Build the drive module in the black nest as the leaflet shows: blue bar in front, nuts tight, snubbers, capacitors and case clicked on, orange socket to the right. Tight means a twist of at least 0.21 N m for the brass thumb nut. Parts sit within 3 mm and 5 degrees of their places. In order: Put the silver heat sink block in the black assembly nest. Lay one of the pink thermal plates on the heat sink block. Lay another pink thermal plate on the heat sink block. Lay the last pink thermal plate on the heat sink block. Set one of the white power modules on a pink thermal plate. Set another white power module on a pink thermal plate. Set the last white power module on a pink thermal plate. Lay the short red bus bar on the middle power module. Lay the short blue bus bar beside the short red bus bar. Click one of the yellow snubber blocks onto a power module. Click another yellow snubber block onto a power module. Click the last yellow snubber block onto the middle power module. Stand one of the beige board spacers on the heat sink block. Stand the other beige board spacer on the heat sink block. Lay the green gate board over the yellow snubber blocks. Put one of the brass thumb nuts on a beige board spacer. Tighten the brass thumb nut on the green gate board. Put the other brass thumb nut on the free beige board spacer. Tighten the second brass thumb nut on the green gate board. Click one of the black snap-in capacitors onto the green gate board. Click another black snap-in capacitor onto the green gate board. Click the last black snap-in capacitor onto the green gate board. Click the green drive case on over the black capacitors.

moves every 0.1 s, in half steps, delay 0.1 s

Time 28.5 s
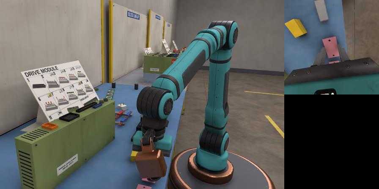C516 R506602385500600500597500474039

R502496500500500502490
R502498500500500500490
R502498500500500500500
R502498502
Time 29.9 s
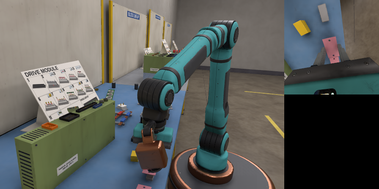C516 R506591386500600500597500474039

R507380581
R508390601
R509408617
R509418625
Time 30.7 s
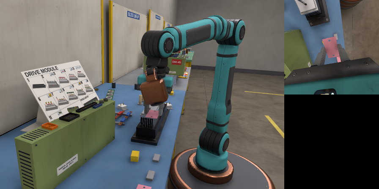C516 R508561420500600499597500474039

R510436639
R510436639
R510442641
R508454641
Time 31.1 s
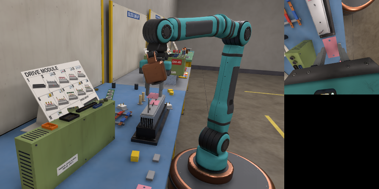C516 R509551441500600499597500474039

R506486637
R505526622
R501572584
R499606544
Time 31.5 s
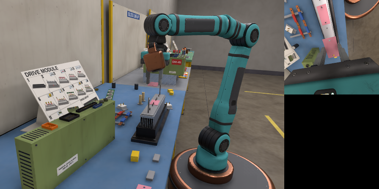C516 R510548460500600499597500474039

R497614510
R498602494
R500574492
R502550496
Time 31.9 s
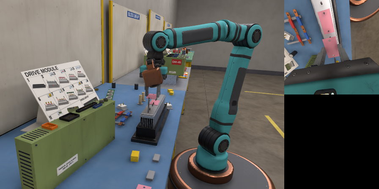C516 R510567465500600500597500474039

R502526498
hold
hold
hold
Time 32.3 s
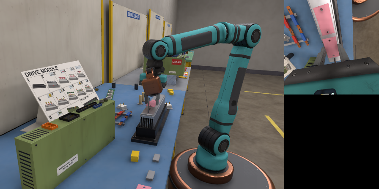C516 R510571465500600500597500474039

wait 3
R500502500
R498506498
R498512498
R500514498
R502514500
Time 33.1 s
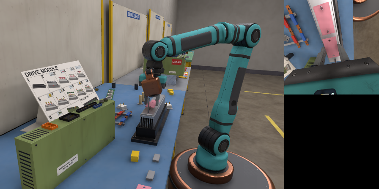C516 R509573464500600500597500474039

R502514500
R502512500
R502512500
hold
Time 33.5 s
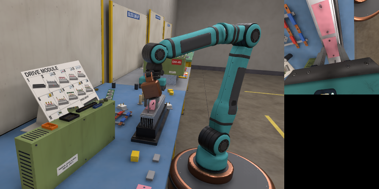C516 R509575464500600500597500474039

hold
hold
R502500502500502500514
R502500502500502500511
